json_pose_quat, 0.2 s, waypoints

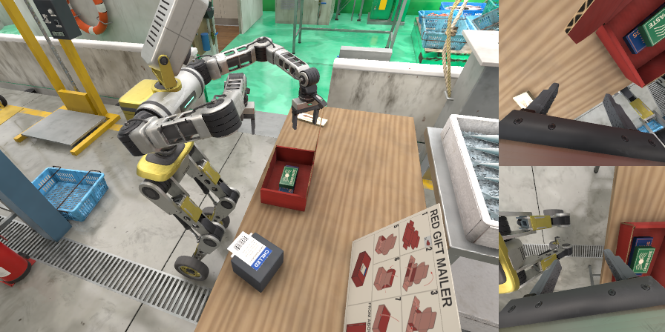R 273 76 172, 0 0 -100, 98 21 0, 80. L 504 227 136, 0 -1 -100, -81 -59 0, 84. Base. Camera 590 -731 811, -25 67 -70, 96 29 -6
{"right": {"position": [0.273, 0.076, 0.172], "rotation": [0.000, 0.630, 0.776, 0.000], "gripper": 0.080}, "left": {"position": [0.504, 0.227, 0.136], "rotation": [0.003, 0.892, -0.451, 0.003], "gripper": 0.084}, "base": [0.000, 0.000, 0.000]}

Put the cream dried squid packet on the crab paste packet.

{"left": {"position": [0.509, 0.290, 0.133], "rotation": [-0.001, 0.928, -0.372, -0.002]}}
